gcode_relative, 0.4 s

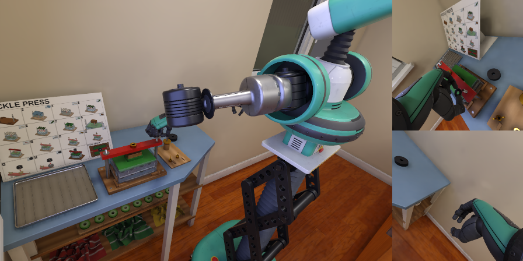R 446 -217 154, 0 0 -100, 98 18 0, 18, tips 15 30 125, 24 63 125, 6 63 126, -10 40 66, -21 39 60. L 408 366 173, 0 1 -100, -42 -91 -1, 10, tips 17 -29 107, 18 -63 108, 6 -45 65, -10 -42 58, -22 -41 52. Base. Camera -253 808 718, 60 -61 -52, -63 -76 15

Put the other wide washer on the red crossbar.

T1 G91 G1 X0.0 Y0.0 Z0.0 A0.0 B0.0 C0.0 S17.9
T2 G91 G1 X8.9 Y-1.0 Z-4.1 A-0.7 B0.0 C-0.5 S0.0
